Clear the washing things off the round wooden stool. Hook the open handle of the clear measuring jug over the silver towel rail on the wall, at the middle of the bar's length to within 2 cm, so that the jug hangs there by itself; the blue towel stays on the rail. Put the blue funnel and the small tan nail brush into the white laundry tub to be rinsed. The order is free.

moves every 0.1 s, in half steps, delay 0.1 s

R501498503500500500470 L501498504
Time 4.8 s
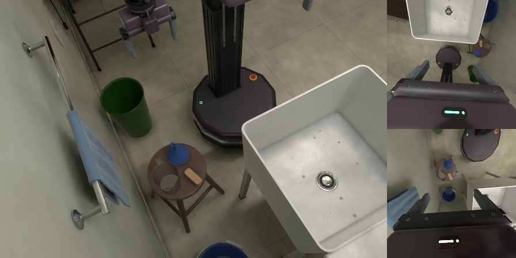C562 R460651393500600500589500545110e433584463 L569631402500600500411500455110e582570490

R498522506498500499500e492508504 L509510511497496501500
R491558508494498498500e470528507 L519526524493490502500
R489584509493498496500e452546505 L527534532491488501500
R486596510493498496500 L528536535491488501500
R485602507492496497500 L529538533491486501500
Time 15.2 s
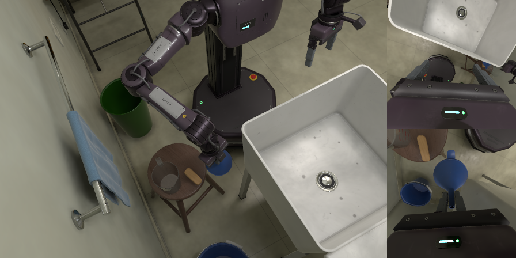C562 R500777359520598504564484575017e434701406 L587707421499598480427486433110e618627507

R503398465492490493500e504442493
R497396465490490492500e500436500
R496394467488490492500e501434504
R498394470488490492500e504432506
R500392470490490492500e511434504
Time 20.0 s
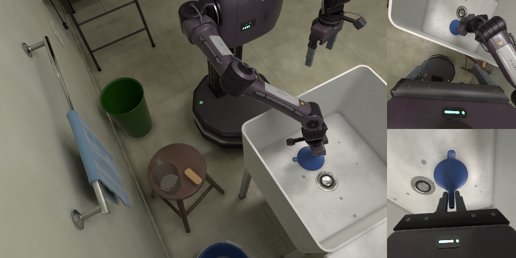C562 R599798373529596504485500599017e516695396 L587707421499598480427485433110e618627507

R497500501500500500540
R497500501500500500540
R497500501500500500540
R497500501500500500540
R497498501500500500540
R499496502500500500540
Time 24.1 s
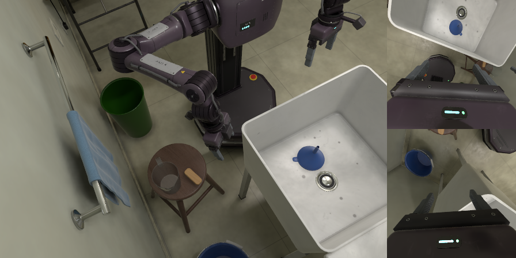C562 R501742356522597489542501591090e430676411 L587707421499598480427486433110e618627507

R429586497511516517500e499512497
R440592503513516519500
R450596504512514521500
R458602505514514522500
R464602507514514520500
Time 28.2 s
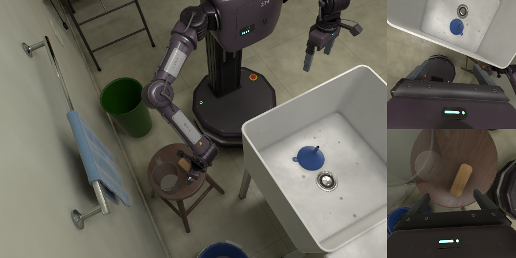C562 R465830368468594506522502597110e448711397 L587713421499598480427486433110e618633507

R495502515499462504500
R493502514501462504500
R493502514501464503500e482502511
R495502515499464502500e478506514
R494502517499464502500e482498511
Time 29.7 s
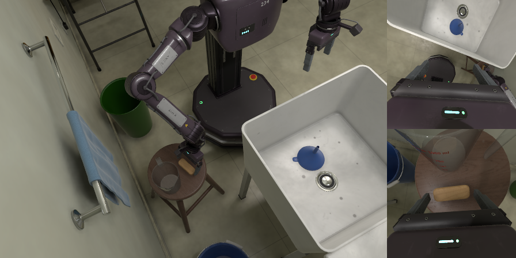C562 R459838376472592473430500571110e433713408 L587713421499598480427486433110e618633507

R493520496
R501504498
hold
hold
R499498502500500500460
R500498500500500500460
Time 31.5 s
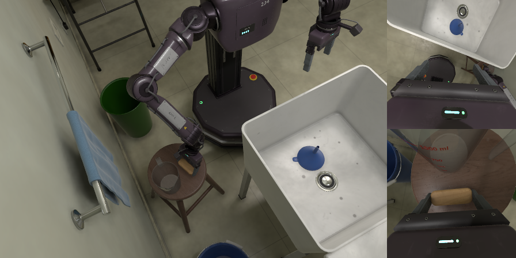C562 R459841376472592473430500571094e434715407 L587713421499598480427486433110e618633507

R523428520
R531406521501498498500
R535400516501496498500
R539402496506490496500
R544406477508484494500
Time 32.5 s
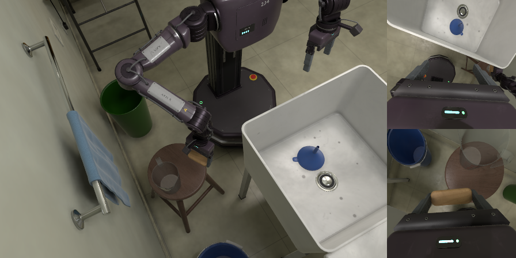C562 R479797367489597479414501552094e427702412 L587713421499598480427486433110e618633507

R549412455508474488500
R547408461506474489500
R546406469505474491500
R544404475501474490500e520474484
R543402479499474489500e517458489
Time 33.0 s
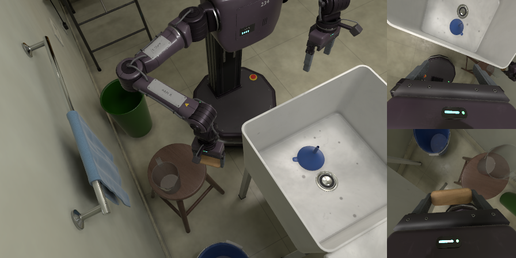C562 R492773356503599485405507529094e431695408 L587713421499598480427486433110e618633507

R542398483499474489500e518450489
R541396486497474490500e520448492
R543398491497474490500e521446494
R549402498497472490500e525442496
R559408501496470492500e536434493
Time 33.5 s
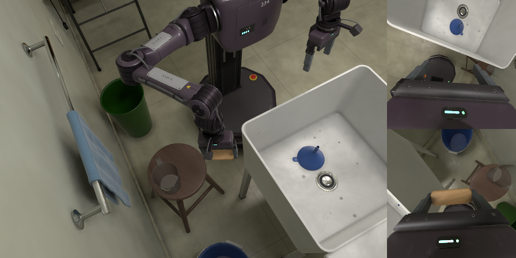C562 R504745352517598486402517504094e436681406 L587713421499598480427486433110e618633507

R571416503498468495500e549426491
R584434508499468497500e564422492
R594452515497468501500e576422494
R599472519498470506500e585440487
R602490522500470506500e594462479
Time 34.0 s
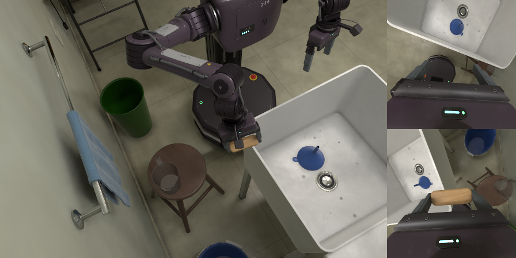C562 R526727353522597490405519474094e454661404 L587713421499598480427486433110e618633507

R602512524501472509500
R597528525501472509500
R589546524499470508500
R580562521497468508500
R562578517497468508500
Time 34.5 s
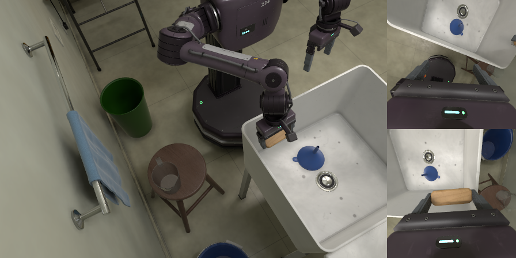C562 R552735359515599496415511448094e479660399 L587713421499598480427486433110e618633507

R542592512497468508500
R525600507496470505500
R511604504495472502500
R501606503496474501500
R496606501497476501500
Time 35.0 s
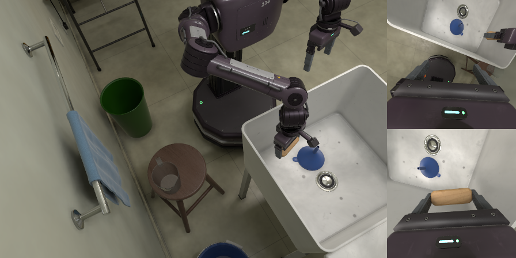C562 R562759361510599497432505427094e489668395 L587713421499598480427485433110e618633507

R496604501497476501500
R496606501496474501500e517566482
R494604500496478501500e510578482
R494600500497482501500e513576487
R496590501497488501500
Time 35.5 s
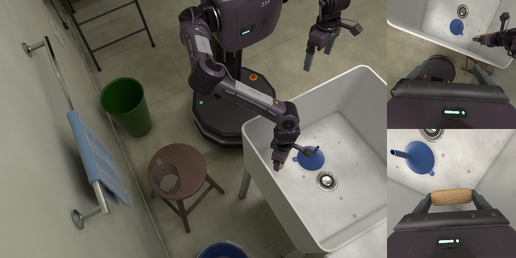C562 R561789361509600497450502413094e493685390 L587713421499598480427485433110e618633507

R497576501497492501500
R499556502498496499500e513546500
R499538502e503542497
R497520501e500528500
hold
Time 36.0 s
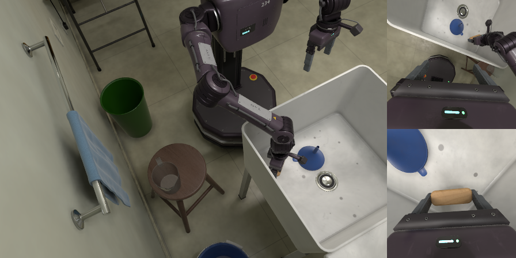C562 R560808361509600496457500410094e496698389 L587713421499598480427485433110e618633507

hold
hold
R514504490496500494500
R529512478494500487500
R532516473493500485500
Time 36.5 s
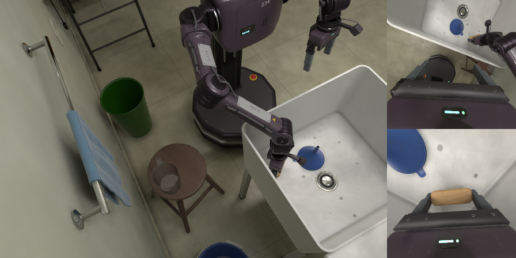C562 R561809360511599495456500410094e496700389 L587713421499598480427485433110e618633507

R530516474493500485500
R520518484493500489500
R511518491494500492500
R505512498
hold
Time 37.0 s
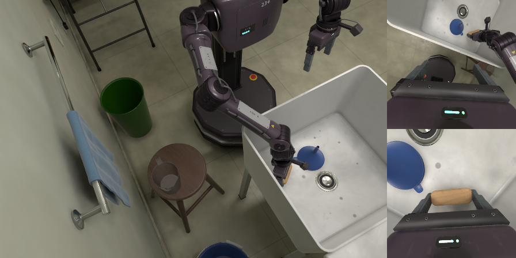C562 R568815354522597489457500410094e496706389 L587713421499598480427485433110e618633507

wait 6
R497500501500500500516
hold
hold
hold
R499498502
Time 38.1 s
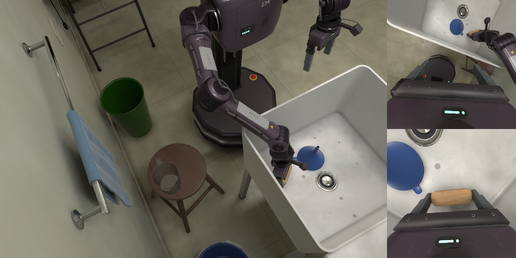C562 R568816354522597489456500410110e496706389 L587713421499598480427485433110e618633507

hold
hold
R499498502
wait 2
R497478503
R494442506
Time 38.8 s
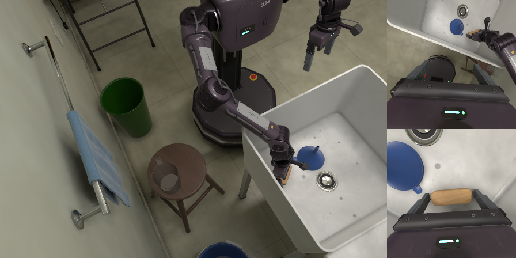C562 R568814354522597489457500410110e496705389 L587713421499598480427486433110e618633507

R491412508499502497500
R492398512499506496500
R494392517499510491500
R495390520498512489500e444448502
R495390520496512486500e445448507
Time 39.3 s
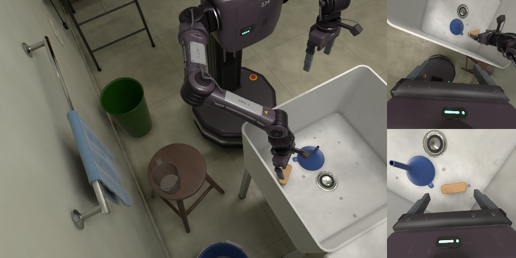C562 R566787358528595486450501413110e482690388 L587713421499598480427485433110e618633507

R497392520496514486500
R497392522498514487500
R497392522498514487500
R493392521497516484500
R487392521497516484500
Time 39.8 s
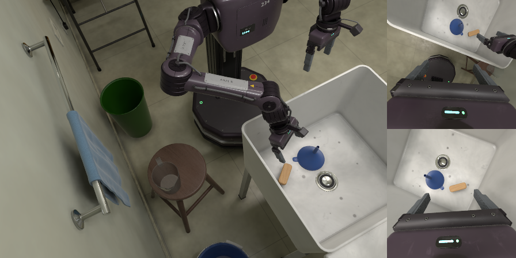C562 R565760363537590479441506420110e470681391 L587713421499598480427485433110e618633507

R475396519496516486500e448470522
R460404518496518486500e440474528
R440416513497520484500
R421432509496522486500
R408454504496522488500
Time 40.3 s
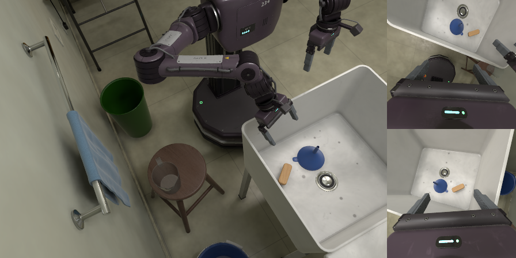C562 R551732367546582467427513433110e446676401 L587713421499598480427485433110e618633507

R398476501497520490500
R393494497498518493500
R392506495498516493500
R392516495499516496500
R394522494499516497500
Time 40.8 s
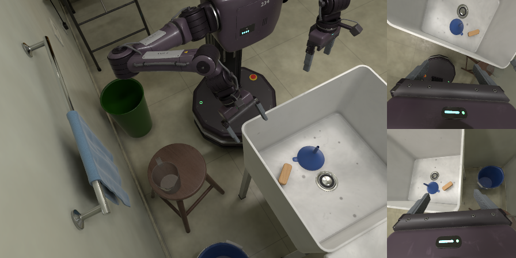C562 R522731366546578457418518446110e422691418 L587713421499598480427486433110e618633507

R394524494499514497500
R394522494499514496500
R394522494499514496500e466570588
R394522494499514497500e479570581
R396522494499514497500e485552581
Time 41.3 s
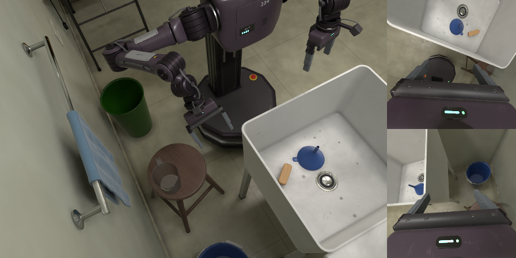C562 R496737364543576451413521456110e412706438 L587713421499598480427486433110e618633507

R396524494499516497500e484524590
R394524495499516497500e490512585
R393526497499516497500
R397532499499516497500
R398538501500518500500e507520561
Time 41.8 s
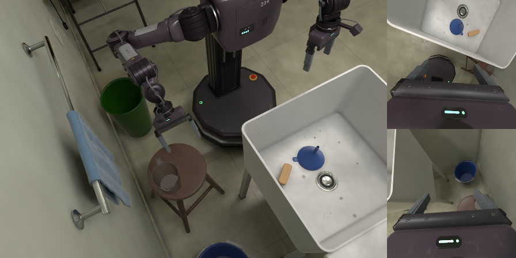C562 R466745362538574444408523469110e409716461 L587713421499598480427486433110e618633507

R400544508501518503500e509518554
R405552512501518503500e510514552
R413562519502520505500e512512553
R423572527503520510500e513510549
R435580535504520512500e515510548
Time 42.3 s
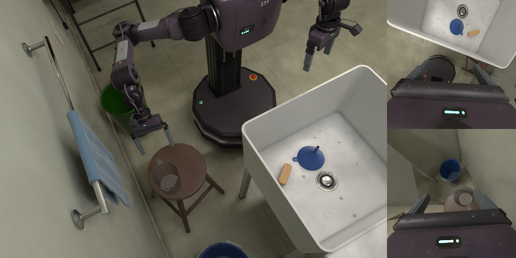C562 R440760365525576440403521486110e411720477 L587713421499598480427486433110e618633507

R444586540506520513500
R454590537506520513500e505478534
R459596526506518513500e490450509
R468594508505514510500e480444478
R481588487504508508500e474452447
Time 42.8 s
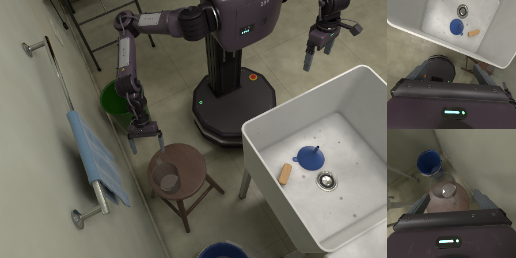C562 R426785373506581442401510504110e413716487 L587713421499598480427485433110e618633507

R492572474501504504500e480480440
R500554470499502502500
R503530478
R503510491
hold
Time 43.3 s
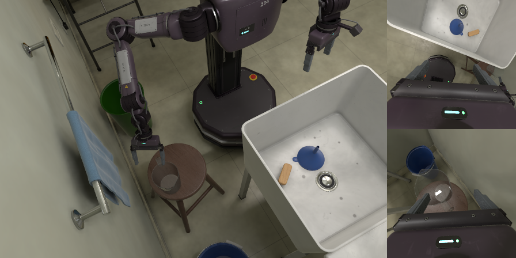C562 R424801366502582443401507507110e409711474 L587713421499598480427486433110e618633507

hold
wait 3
R502496501
hold
hold
R501498503
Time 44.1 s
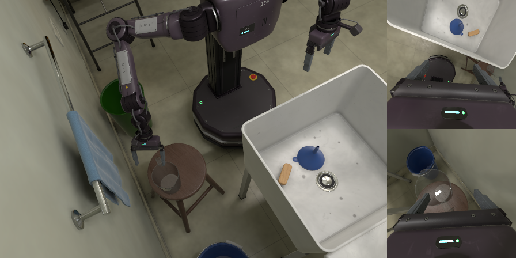C562 R425801366502582442401507507110e409711473 L587713421499598480427486433110e618633507

hold
R501502498500500500460
R501522484
R505542468e498516451
R504550463e500518443
R503548465e502514444
R503536473e502506450
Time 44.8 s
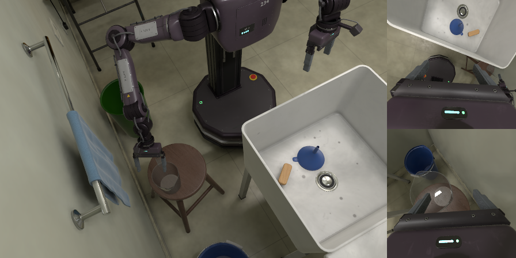C562 R425809360502582443401507507099e408714464 L587713421499598480427486433110e618633507

R501524484e502498458
R500512494e500494475
Re499494489
hold
hold
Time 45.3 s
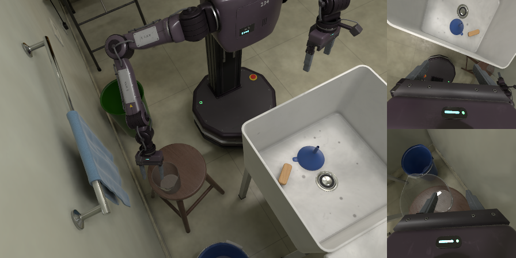C562 R425816356502582443401507507070e409714456 L587713421499598480427486433110e618633507

R502498501498500499460
R502498501498500499460
R499498502500500500460
hold
hold
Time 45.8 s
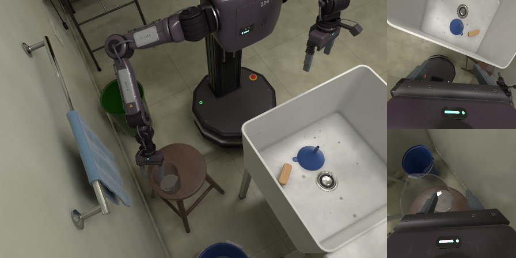C562 R425816356502582442401508507064e409714456 L587713421499598480427486433110e618633507

R501496503500500500460
R501496503500500500460
R500498500500500500470
R500498500
hold
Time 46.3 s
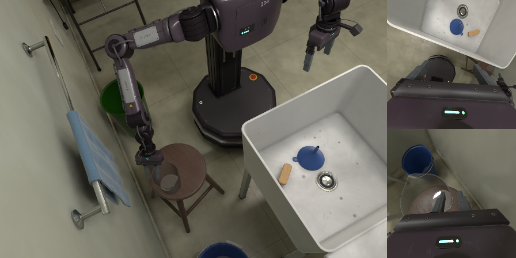C562 R425816356502582442401508507018e409714455 L587713421499598480427486433110e618633507

hold
hold
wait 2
R501496503 L501498503
R501490503e500494500 L501492503e499490497
R501482503e501486498 L501482504e499482497
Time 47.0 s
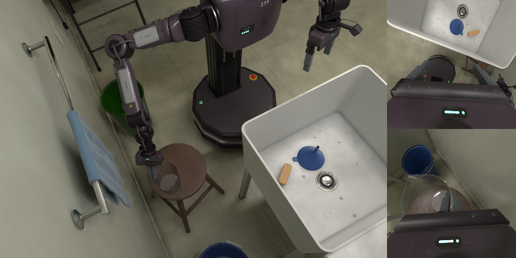C562 R425815356502582442401508507007e409714455 L587713421499598480427486433110e618633507

R501472503e501476498 L501476504e499474496
R501464503e501468498 L501470503e499468496
R500458500e501462498 L501462503e498462495
R499452502e500458500 L501454503e497458497
R501446503e499456502 L501448503e496456501
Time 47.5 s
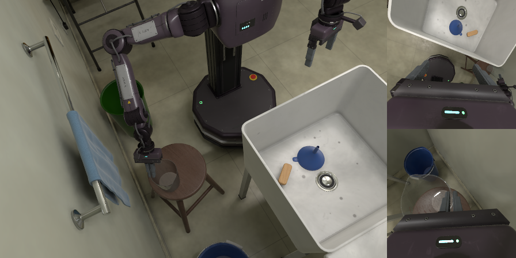C562 R425807356502582442401507507007e409704456 L587704421499598480427486433110e618623507

R501448503e499456502 L501450504e496458499
R502452501e500458500 L501454504e497458497
R499456502e501458498 L501458503e498458495
R499456502e501458498 L502458501e498458495
R501456503e501460498 L501458503e499458496
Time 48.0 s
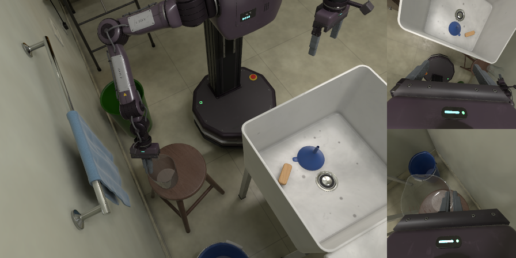C562 R425794356502582443401507507007e409692456 L587691421499598480427486433110e618611508

R502454501e501458498 L501458504e499458496
R501454503e501458498 L501456504e499458497
R501456503e501458498 L501458503e498458495
R501456503e501458498 L501458503e498458495
R500456500e501458496 L501460503e498458495
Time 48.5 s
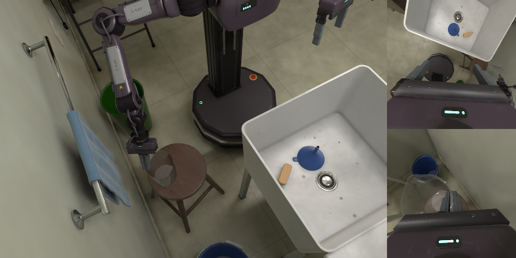C562 R425782356502582442401507507006e409681457 L587680421499598480427486433110e618600508

R499454502e501458498 L501456503e497458497
R501456503e501460498 L501458503e499458497
R501454503e501458498 L501456504e499458497
R501456503e501458498 L501460504e499458496
R501456503e501458498 L501458503e499458496
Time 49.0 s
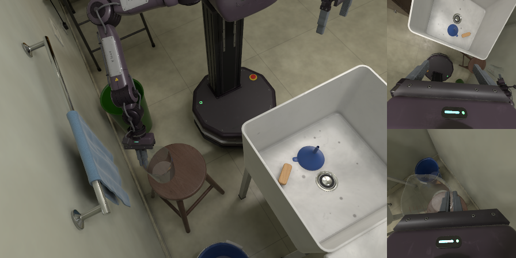C562 R425770356502582442401507507006e409669457 L587668421499598480427486433110e618588508

R499454502e501458498 L501456503e498458495
R501456503e501458498 L501458504e499458496
R501456503e501458498 L501458504e499458497
R501454503e501458498 L501458503e497458497
R501456503e501460498 L501458503e498458495
